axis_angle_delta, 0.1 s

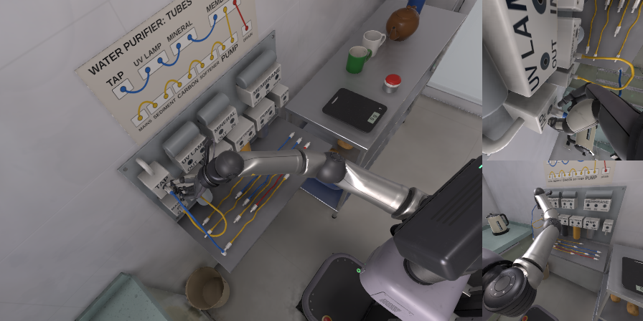R 642 222 1141, 69 72 6, 0 9 -100, 14, tips 12 21 105, 13 58 106, 5 37 62, -9 34 56. Base. Camera 211 270 1786, 43 -31 -85, -75 -65 -15

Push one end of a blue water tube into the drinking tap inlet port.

position: -0.2 0.1 -0.1; rotation: 0.05 -1.00 -0.02 0.1; gripper: 1.4; thumb: -0.1 0.0 0.0; index: 0.0 0.0 0.0; middle: 0.0 0.0 0.1; ring: 0.0 0.0 -0.1
base: 0.0 0.0 0.0
